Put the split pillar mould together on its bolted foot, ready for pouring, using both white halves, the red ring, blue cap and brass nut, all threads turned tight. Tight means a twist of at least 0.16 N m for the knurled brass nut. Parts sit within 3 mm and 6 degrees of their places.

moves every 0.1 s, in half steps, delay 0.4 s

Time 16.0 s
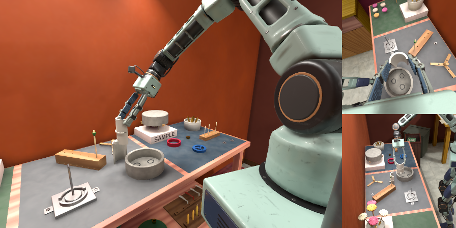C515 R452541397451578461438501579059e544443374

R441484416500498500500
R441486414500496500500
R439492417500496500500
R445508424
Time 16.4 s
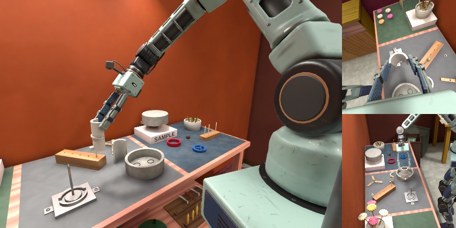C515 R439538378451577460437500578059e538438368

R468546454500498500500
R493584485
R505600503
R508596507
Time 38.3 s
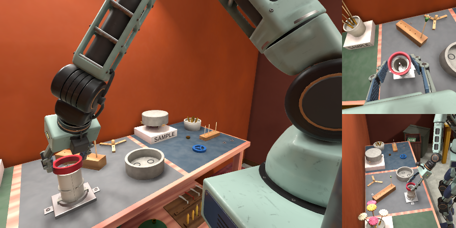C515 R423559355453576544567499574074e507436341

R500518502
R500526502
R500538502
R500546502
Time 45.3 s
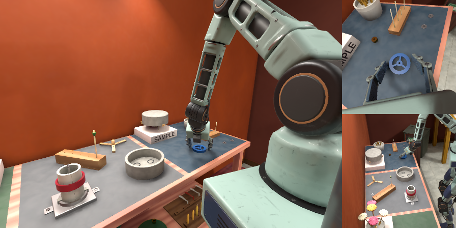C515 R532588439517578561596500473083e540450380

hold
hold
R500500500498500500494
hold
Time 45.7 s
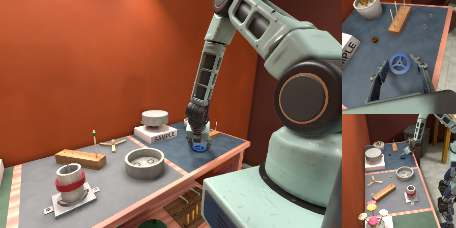C515 R532588439517578561596500473068e540450380

R500500498500500500500
hold
R500500500
hold
hold
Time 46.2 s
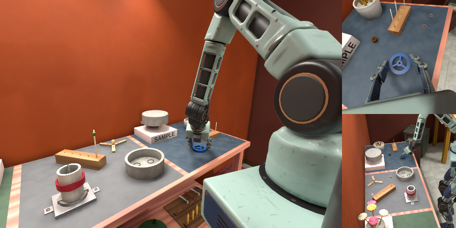C515 R532588440517578560596500473068e540450379

R498480498
R492460493500498500500
R473446477500490500500
R449446462500482500500
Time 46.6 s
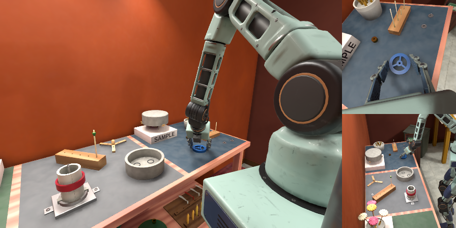C515 R532588439517578560596500473068e540450379

R432454449500480500500e490460453
R420466441500478500500
R417474438500472500500
R417478436500468500500
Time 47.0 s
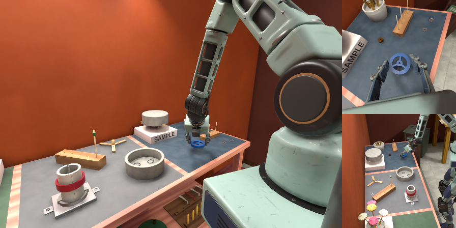C515 R528579436513578561598500479068e539443373

R415480436500466500500
R415482436500468500500
R414484434498470500500
R414484434498470502500e488488474
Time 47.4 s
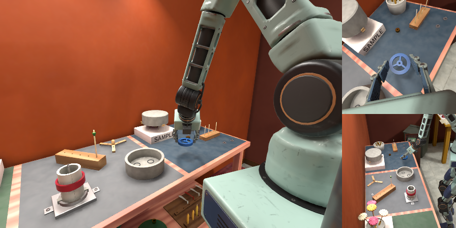C515 R511572423502578563600499498068e536436364

R414484432500470502500e487490476
R415482436500472500500e484490473
R414480434498470500500
R414480434498470500500
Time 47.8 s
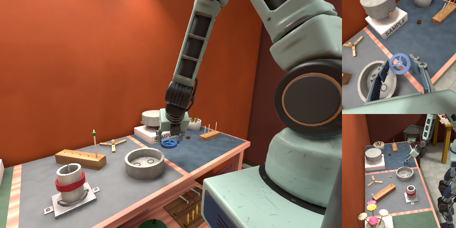C515 R492568409487578561598499522068e532432356

R415478436500470502500
R415478436500470502500
R416476434500470500500
R416476434500470500500
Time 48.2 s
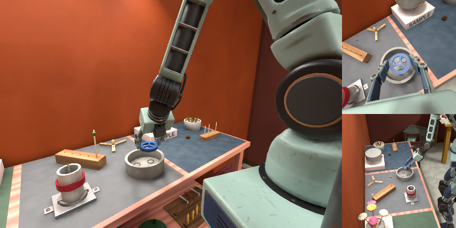C515 R473564394473578557590500543068e528429350

R414476434500466500500
R417478436498466500500e492498490
R419476436498470502500
R419476436500474502500
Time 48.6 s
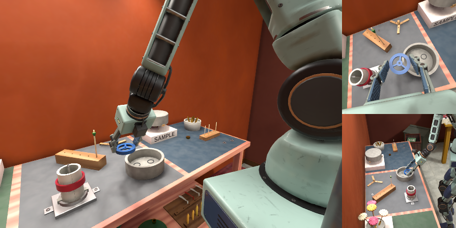C515 R455559380461578550578499562068e525428343

R424484441500474500500
R431492447500474500500
R454510467500484500500
R475526481
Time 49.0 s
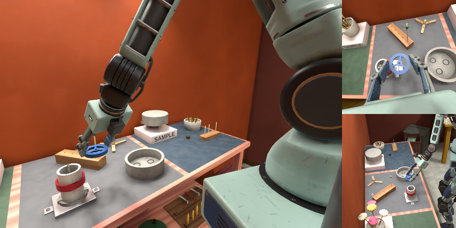C515 R437553365451578539562500579068e522427340

R491522494498498502500
hold
hold
hold
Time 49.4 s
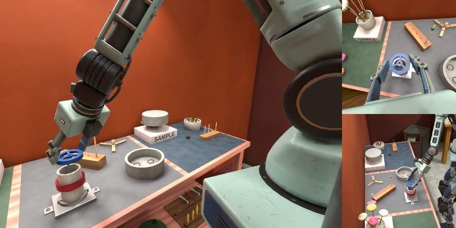C515 R424554356446578532550499587068e516429338

hold
R500504498
R500508498502500498500
R500512500
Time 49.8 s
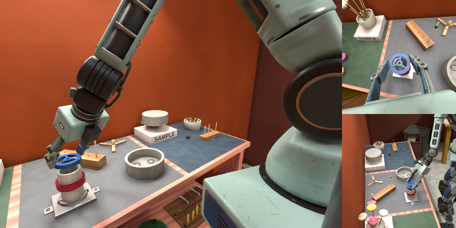C515 R423556355445578531549500587068e514431341

R500512500
R500512500
R500512500
R500512500
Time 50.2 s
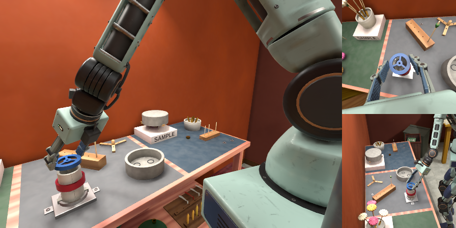C515 R423557355446578531549499587068e513432341

R500512500
R500512500
R500512500
R500512502
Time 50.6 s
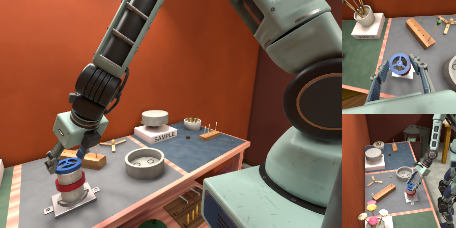C515 R423560355446578531549499587068e512433342

R502512502
R500506500
R502506500
hold
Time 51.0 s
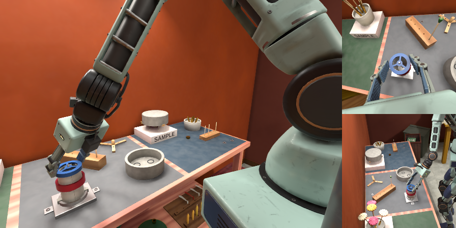C515 R423562355446578531549499587068e510435344

hold
R502504500500500500514
R502502500
Re501502504
hold
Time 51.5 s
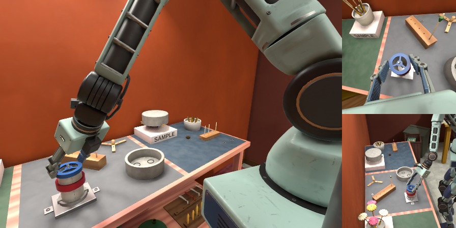C515 R423563355446578531549499587068e509436345

R498498500
hold
hold
hold
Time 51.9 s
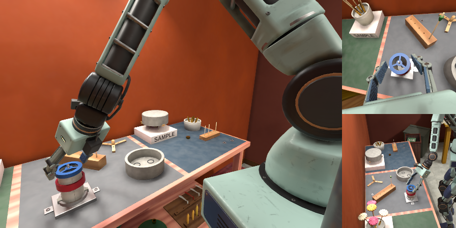C515 R424563355445578531549499587082e510436345

R500480500
R502458502
R513440512500496498500
R525440529499492496500
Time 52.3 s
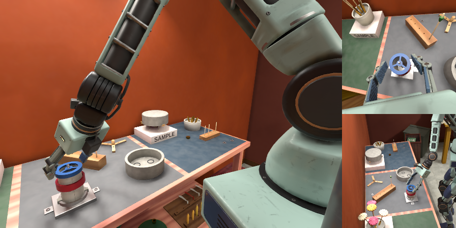C515 R423563355446578531549499587082e510436345

R542464554496484493500
R559496573496478491500
R565512582496476491500
R564516580496476489500
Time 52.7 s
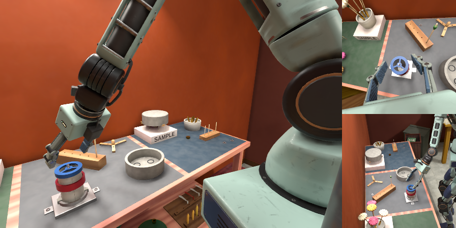C515 R425553357446578530547499588082e515430340

R562516579499472486500e501502504
R563516576501468485500e494506509
R569518582499468484500e493512526
R569518583499470484500e496518538
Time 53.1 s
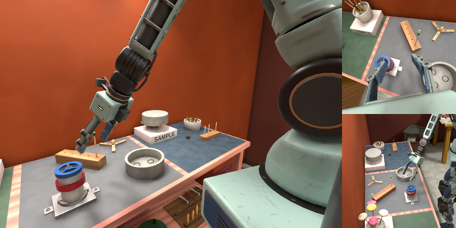C515 R438552373447583519532499595082e526426340

R569518582499472486500e497522544
R569516582499472486500e498524547
R569516583501472485500
R569518583501472485460
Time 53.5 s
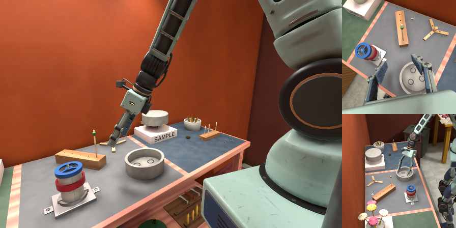C515 R452555390454589506509498600082e526427344

R567518582501472487460
R567516584503472487460
R569516583507474486469
R569516583508474488500
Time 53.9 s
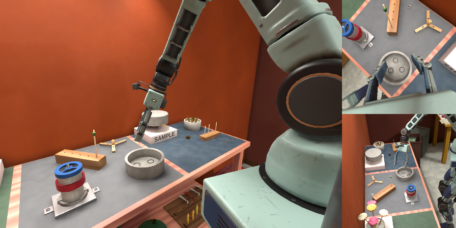C515 R468559408463593496487499599082e526433354

R569516583508472488500
R567518584508472488500e499544543
R567518584509470486500
R567516582509468486500
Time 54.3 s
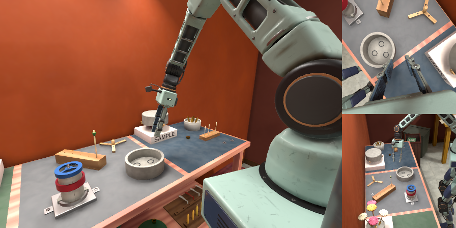C515 R483563426474596492466499594039e527441366

R566514580509468486500
R563514576507470486500
R561516577508474488500
R564518580509478492500
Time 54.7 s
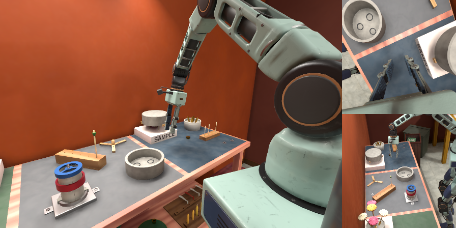C515 R498566445486599492445499584039e528451376

R561520575509478494500
R553526566509478492500
R534534544507486494500
R517536523
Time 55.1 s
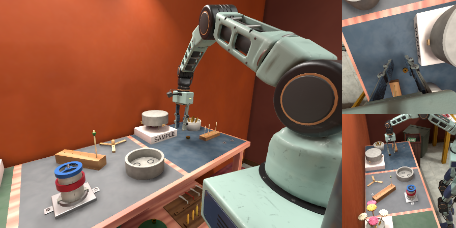C515 R512570462496600495428501570039e530463386

R506522509
hold
hold
hold
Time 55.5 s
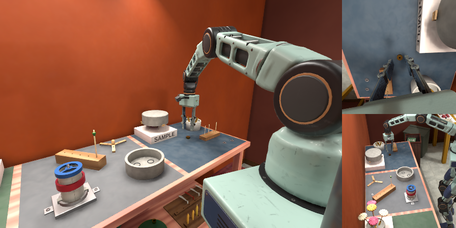C515 R522576474500600499420501560039e535475393

hold
R500514500
R498528500
R498540500
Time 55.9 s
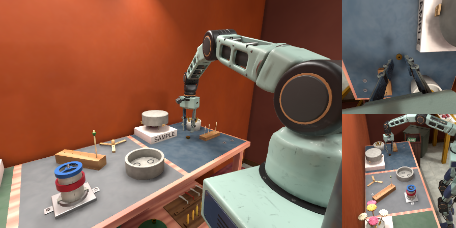C515 R523578475500600499420501560039e535477394

R500542502
R502536500
R500522502
R500510500
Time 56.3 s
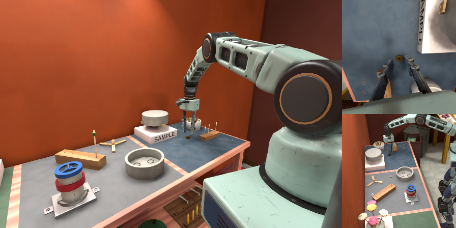C515 R523582475500600499420501560039e535479394

R500504500
hold
R500500500500500500475
hold
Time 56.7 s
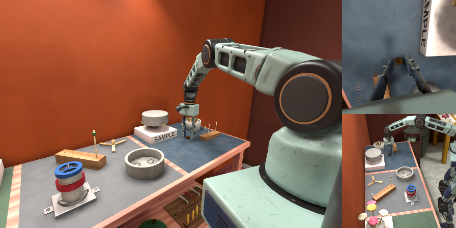C515 R523588475500600499420501560039e535483396

hold
hold
hold
hold
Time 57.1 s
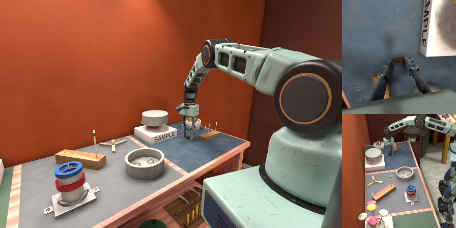C515 R523588475500600499420501560033e535483396

hold
hold
R500482498
R494464493500498500500
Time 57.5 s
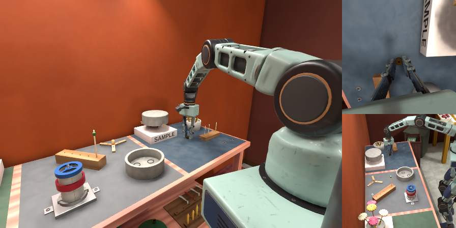C515 R523589475500600499420501560023e535483396

R479456476500490500500e483452479
R464460457500480500500
R448466439500476500500
R439474427498474500500
R439480427498472500500
